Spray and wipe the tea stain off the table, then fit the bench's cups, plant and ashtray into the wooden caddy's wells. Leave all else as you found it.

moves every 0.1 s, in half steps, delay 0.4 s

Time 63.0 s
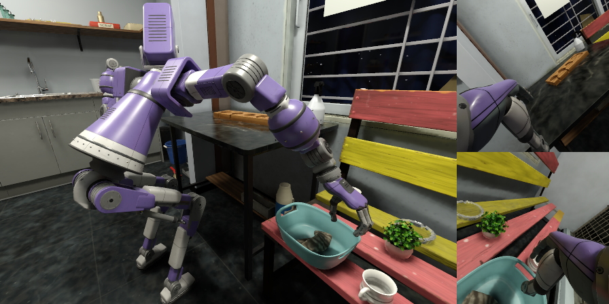C519 R584597378500600500569500428050t515514624i521579626m504580626r487580621e512497397 L369509600531594514415535460088t515505625i521402626m504402625r488401622e328538557

B491467501
B492470501
B494474501
B495478501
B495482500
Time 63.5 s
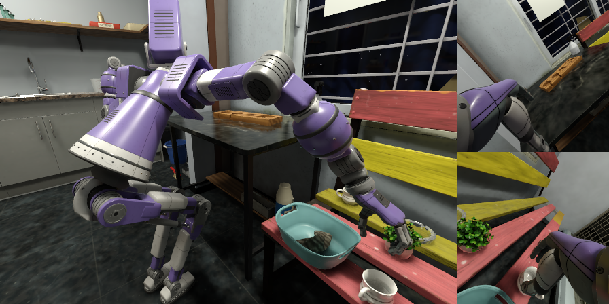C519 R597598362500600500570500428050t515514624i521579626m504580626r487580621e524497381 L381508583531594515415535460088t515505625i521402626m504402625r488401622e339538540

B496487500
B498493500
hold
hold
hold
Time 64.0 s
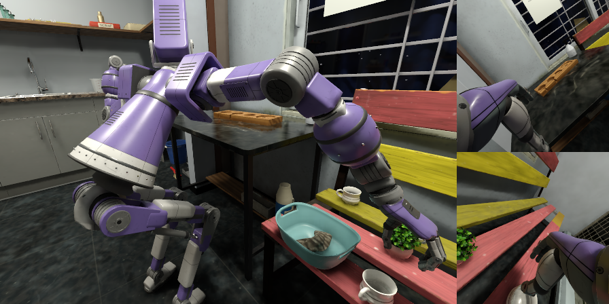C519 R605598352500600500570500428050t515514624i521579626m504580626r487580621e533497370 L388508572531594515415535459088t515505625i521402626m504402625r488401622e347538528

hold
hold
R508494529500492500500t500495500i500505500m500505500r500505500
R518488559500482500500t500490500i500511500m500510500r500510500
R524486582500474500500t500485500i500515500m500515500r500515500
R526488590500472500500
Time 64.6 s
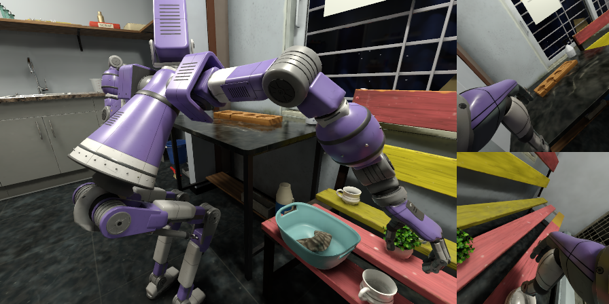C519 R605597351500600500570500428050t515514624i521579626m504580626r487580621e534497368 L389508571531594515415535459088t515505625i521402626m504402625r488401622e348538527

R527490596500472500500
R527490596500470500500
R527494594500470500500
R527496596502470500500e517524513
R527498596502472500500
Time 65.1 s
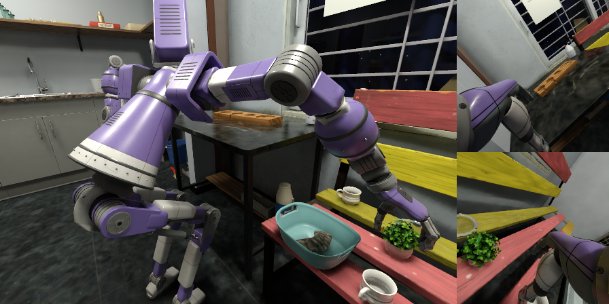C519 R610595367500600500581500441078t515500625i521594626m504594626r487594621e535497369 L389508571531594515415535459088t515505625i521402626m504402625r488401622e348538527

R529500598500470500500
R529502596500470500500
R529502598502470498500
R527500598502472498500
R527500594500472500500
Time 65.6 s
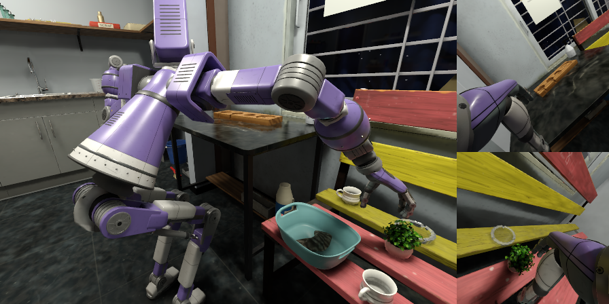C519 R617593394500600500594500466082t515498624i521595626m504595626r487596621e539501373 L389509571531594515415534459088t515505625i521402626m504402625r488401622e348538527

R527502598500470500500
R527502598500470500500
R527504594500472500500
R529508596502472498500e528528560
R527514596502470498500
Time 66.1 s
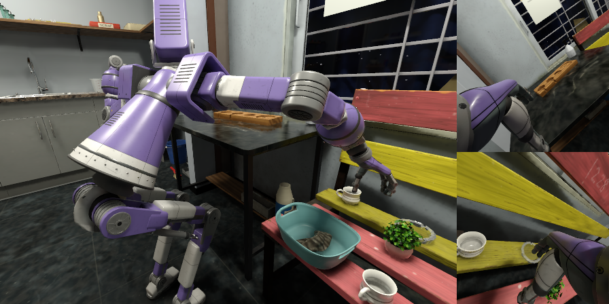C519 R624593420500600500600500493082t515498624i521595626m504595626r487596621e547509382 L389508571531594515415535459088t515505625i521402626m504402625r488401622e348538527

R526518590500470498500
R522526580500474500500
R518524559500482500500
R510514533500490498500
hold
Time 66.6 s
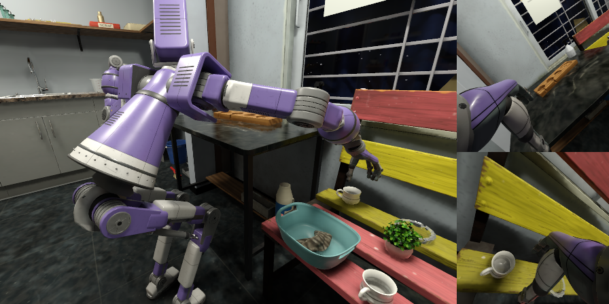C519 R632595447500600500598500521082t515498624i521595626m504595626r487596621e554518398 L389508571531594515415535459088t515505625i521402626m504402625r488401622e348538527

hold
R500500498500500500500
hold
hold
hold
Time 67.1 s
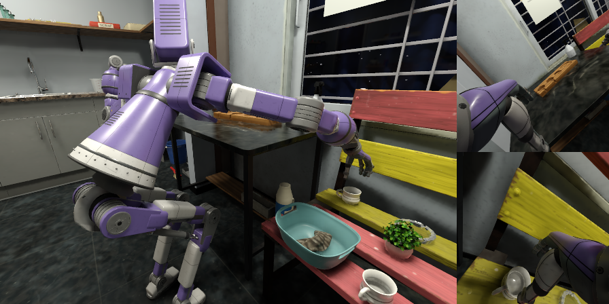C519 R635600461500600500593500535082t515498624i521595626m504595626r487596621e557524410 L389509571531594515415535459088t515505625i521402626m504402625r488401622e348538527

hold
R500530498
R498562496
R498572498
R500566498
R500560500
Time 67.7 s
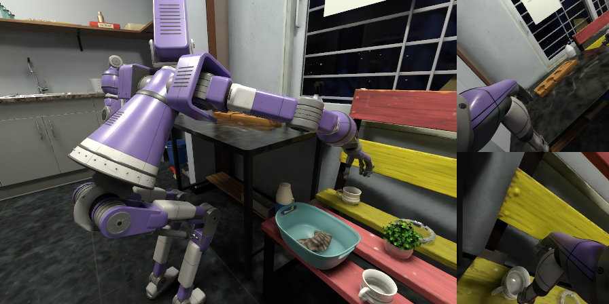C519 R636600461500600500594500535082t515498624i521595626m504595625r487596621e557524410 L389508571531594515415535459088t515505625i521402626m504402625r488401622e348538527

R500552500
R500534500
hold
hold
Rt500502500i500498500m500498500r500496500
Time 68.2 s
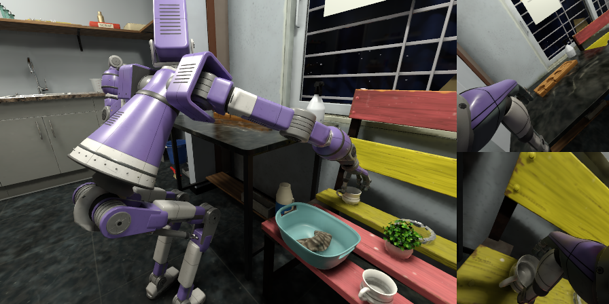C519 R635618460500600500593500536082t515498624i521595626m504595626r487596621e555534419 L389508571531594515415535459088t515505625i521402626m504402625r488401622e348538527

Rt500504500i500496500m500495500r500494500
Rt500504500r500494500
Rt500504500i500496500m500495500r500494500
Rt500504500i500496500m500495500r500494500
Rt500504500i500496500m500495500r500495500
Rt500504500i500496500m500495500r500495500
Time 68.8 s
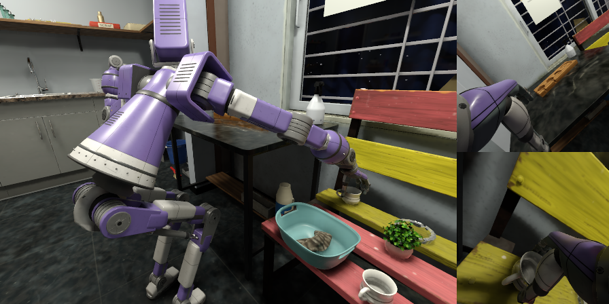C519 R635621460500600500594500535078t515500625i521593626m504593625r487592621e554537422 L389508571531594515415535459088t515505625i521402626m504402625r488401622e348538527

Rt500504500i500496500m500495500r500495500
Rt500504500i500496500m500495500r500495500
Rt500504500i500496500m500495500r500495500
Rt500499500i500496500m500500499r500495500
Ri500500499m500501500r500495500
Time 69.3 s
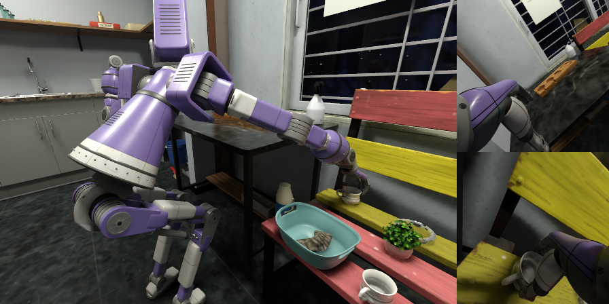C519 R635621460500600500593500535065t515506625i521587626m504586626r487584621e554537422 L389508571531594515415535459088t515505625i521402626m504402625r488401622e348538527

Rt500506500i500498500m500498500r500500501
Rt500513500i500496500m500496500r500501500
Rt501517499i500493500m500494499
Rt500515499i500492500
Ri500491500m500493499r500499500
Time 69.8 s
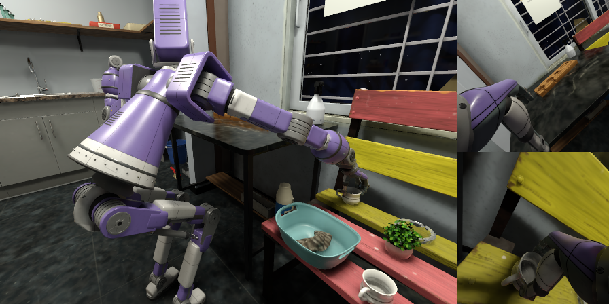C519 R635621460500600500594500535061t515507624i521583625m504583625r488576621e554537422 L389508571531594515415535459088t515505625i521402626m504402625r488401622e348538527

Ri500491499
hold
Rm501493499
hold
R500498502
hold
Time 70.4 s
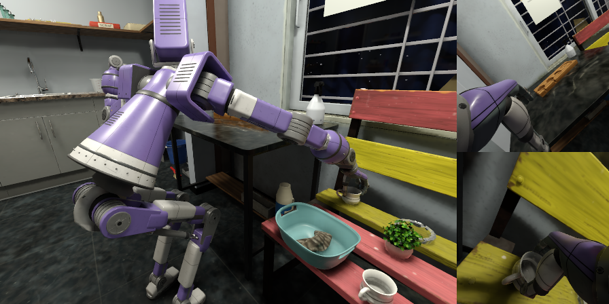C519 R635621460500600500593500535057t515510625i521582626m503583626r487577622e554537422 L389508571531594515415535459088t515505625i521402626m504402625r488401622e348538527

hold
hold
R500468500
R498434498
R493410491
R487402487
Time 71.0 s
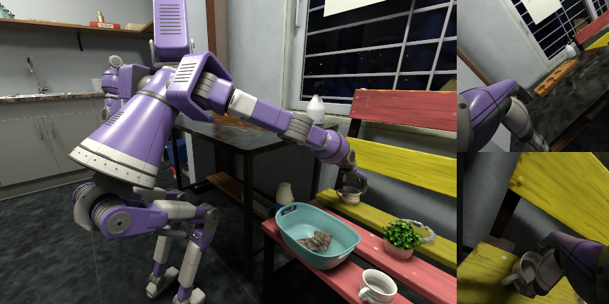C519 R635621460500600500593500536057t515510625i521582625m504582626r487577622e554537422 L389508571531594515415535459088t515505625i521402626m504402625r488401622e348538527

R483398481
R480400474t501515499
R476402470
R474402470
R474402470
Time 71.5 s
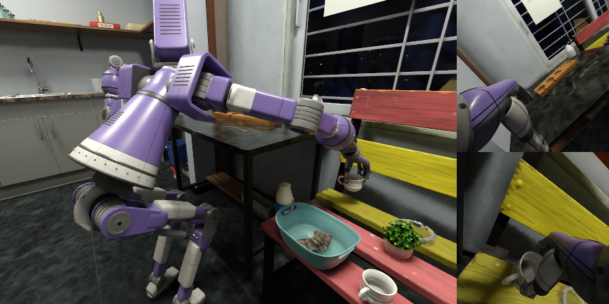C519 R633601458501600500594499535057t515510625i522582625m504582626r487577622e556525409 L389508571531594515415535459088t515505625i521402626m504402625r488401622e348538527

R476404472
R476404470
R474404470
R474402470
R474402470
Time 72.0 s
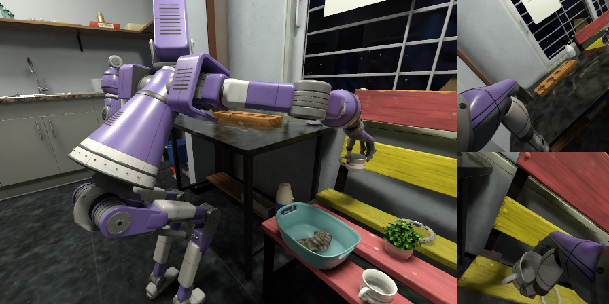C519 R627574450501600500594499535057t516510625i522582625m504582626r487577622e552512391 L389508571531594515415535459088t515505625i521402626m504402625r488401622e348538527

R476402470
R476404472
R476406472e487494483
R476406472e491500489
R478418472e494500494
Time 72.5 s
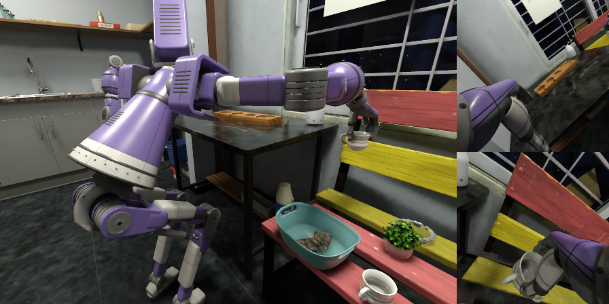C519 R620548442501600500594499535057t516510625i522582625m504582626r487576622e545504380 L389508571531594515415535459088t515505625i521402626m504402625r488401622e348538527

R481434479
R491462489
R498488498
hold
hold
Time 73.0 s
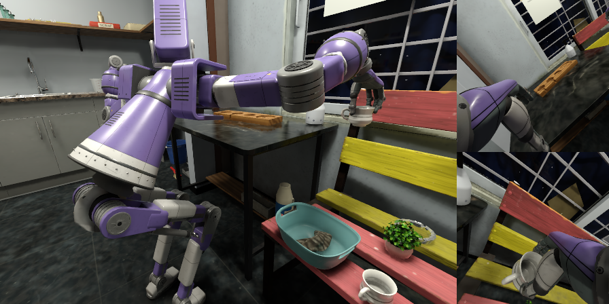C519 R614524434501600500594499535057t516510625i522582625m504582626r487576622e541502375 L389508571531594515415535459088t515505625i521402626m504402625r488401622e348538527

B500501501
B502503507
B505508520
B508514535
B510520548
B512523557
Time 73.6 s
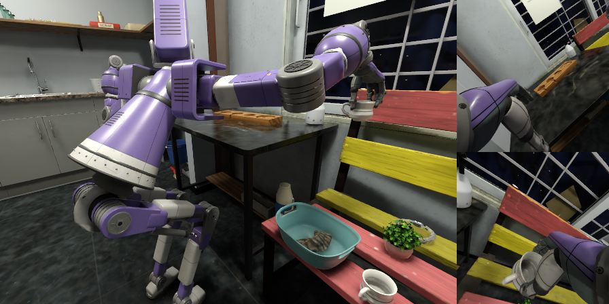C519 R613521433500600500593500536057t516510625i522582625m504582626r487576622e541502375 L388508571531594515415535459088t515505625i521402626m504402625r488401622e348538527

B514527566
B515529572
B515530573
B515530573
B513527566
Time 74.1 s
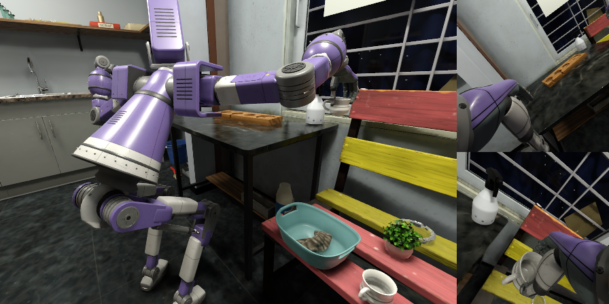C519 R608521468500600500588500548057t516510625i522582625m504582626r487576622e545502400 L366508573529594519422535448088t515505625i521402626m504402625r488401622e332538523

B512524561
B511520551
B508515538
B505510525
B502505511
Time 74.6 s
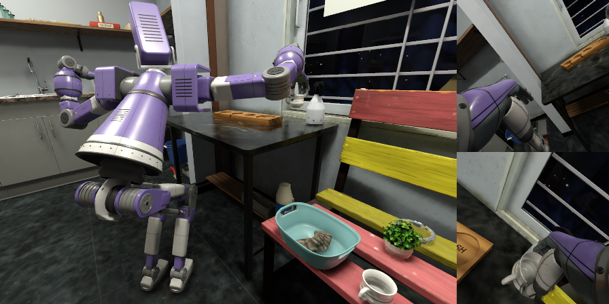C519 R584521531500600500571500570057t516510625i522582625m504582626r487576622e542502449 L323509567523594526439535429088t515505625i521402626m504402625r488401622e304538510

hold
hold
hold
hold
hold
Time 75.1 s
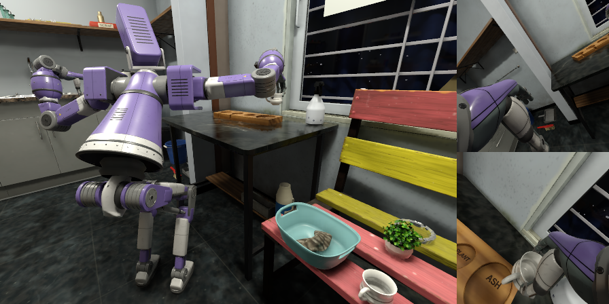C519 R567521558500600500562500579057t516510625i522582625m504582626r487576622e536502471 L303509560519594529449535421088t515505625i521402626m504402625r488401622e292538501

R474496522500494500500
R449492544500488500500
R432494559500482500500
R423496567500480500500
R421500569500480500500
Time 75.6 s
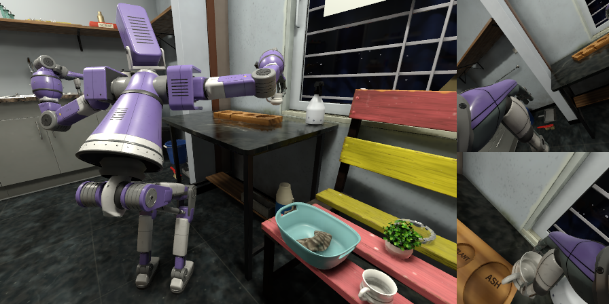C519 R567521558500600500562500579057t516510625i522582625m504582626r487576622e536502471 L304508560519594529448535422088t515505625i521402626m504402625r488401622e292538502

R417504570500478500500
R421508569500478500500
R421512569500478500500
R419516570500478502500e493506566
R419516568500478502500
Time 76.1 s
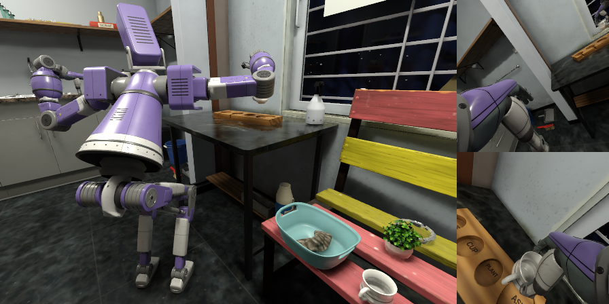C519 R547520575500600500547500588057t516510625i522582625m504582626r487576622e537503483 L304508560519594529448534422088t515505625i521402626m504402625r488401622e292538502

R421514569502478500500
R423514569502478500500
R421514569500478500500
R421516569500480500500
R421522567502482500500
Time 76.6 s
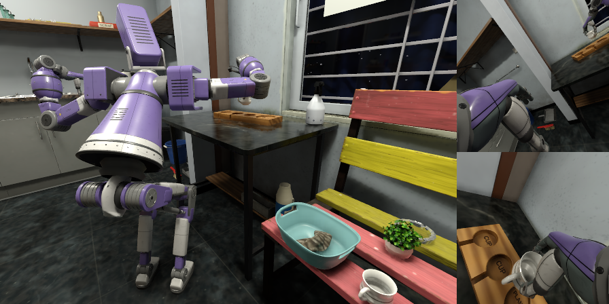C519 R525524593500600500527500596057t516510625i522582625m504582626r487576622e536505502 L304509560519594529448534422088t515505625i521402626m504402625r488401622e292538502

R425530563502484500500
R438530556500488500500
R449528544500492500500
R470516524
hold
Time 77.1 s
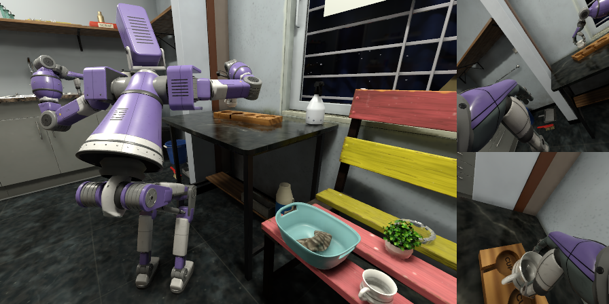C519 R503529612500600500509500600057t516510625i522582625m504582626r487576622e528508521 L304508560519594529448534422088t515505625i521402626m504402625r488401622e292538502

R500498500
hold
hold
hold
hold
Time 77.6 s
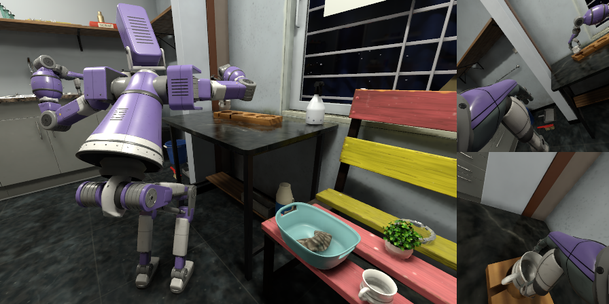C519 R494534619500600500504500600057t516510625i522582625m504582626r487576622e522511531 L304508560519594529448535422088t515505625i521402626m504402625r488401622e292538502

hold
hold
R502500498
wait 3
R502508500
R506518498500498502500
R504524498
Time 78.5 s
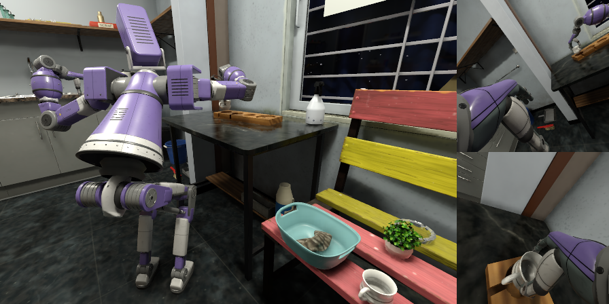C519 R494534619500600500504500600057t516510625i522582625m504582626r487576622e523511530 L304508560519594529448535422088t515505625i521402626m504402625r488401622e292538502

R502524498
R500524500
R500524500
R500522500
R500520500
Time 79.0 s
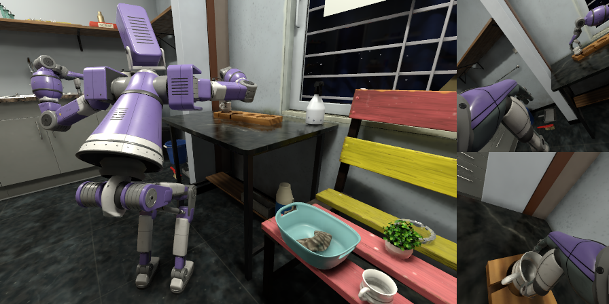C519 R495538619499600500503500600057t516510625i522582625m504582626r487576622e523512529 L304508560519594529448535422088t515505625i521402626m504402625r488401622e292538502

R500514500
hold
hold
Rt500507500i499496500m500496499
Rt500499500i500499500m500499500
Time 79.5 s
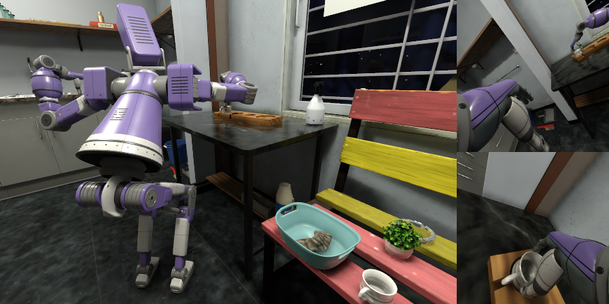C519 R495544619499600500503500600057t516510625i522582625m504582626r487576622e524515528 L304508560519594529448535422088t515505625i521402626m504402625r488401622e292538502

Ri500501500m500501500r500501500
R500502500t500499500i500502500m500502500r500502500
Rt500499500i500503500m500503500r500503500
Rt500498500i500503500m500503500r500504500
R500500500502500500500t500492500i500508500m500509500r500513500
Ri500508500m500509500r500515500
Rt499495500
Rm500502500
R500484500
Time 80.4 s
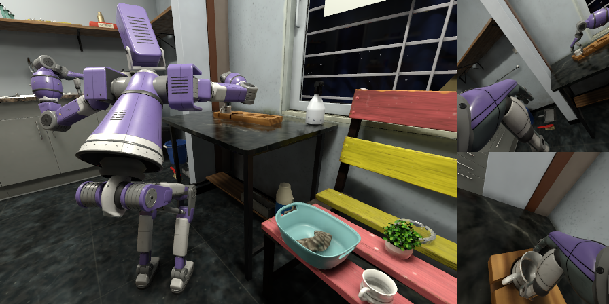C519 R495544619499600500503500600063t516507625i521585625m504585626r487579622e524515528 L304508560519594529448535422088t515505625i521402626m504402625r488401622e292538502

R500456500
R500438500
R500434500e495466512
R500448500
R500478500
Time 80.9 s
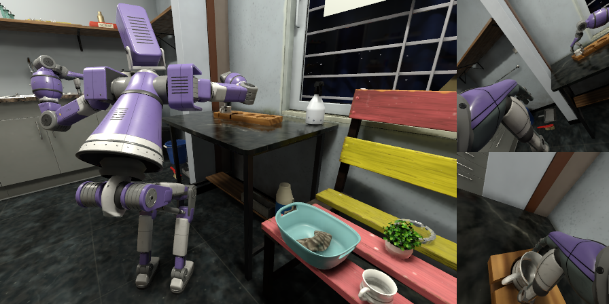C519 R495543619499600501503499600079t515500625i521593625m504594626r487594622e524515528 L304508560519594529448535422088t515505625i521402626m504402625r488401622e292538502

hold
R500500500
hold
B498499497
B494497490
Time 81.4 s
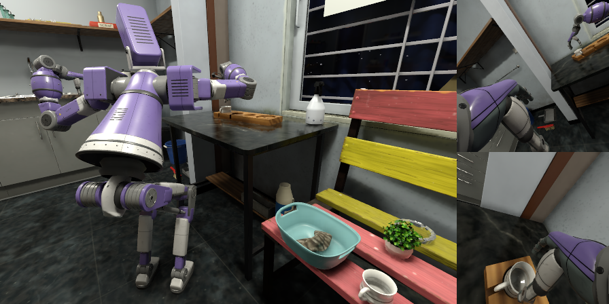C519 R495530619499600501503499600079t515500625i521593625m504594626r487594622e523508530 L304508560519594529448535422088t515505625i521402626m504402625r488401622e292538502

B489493479
B483490467
B476487456
B471485447
B466483440
B464482434
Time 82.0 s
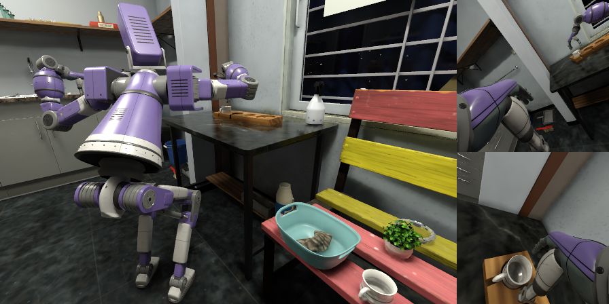C519 R500530614499600501506499600079t515500625i521593625m504594626r487594622e526508524 L308509561520594528446535423088t515505625i521402626m504402625r488401622e295538503

B461481429
B458480424
B458479423
B458479423
B459480425
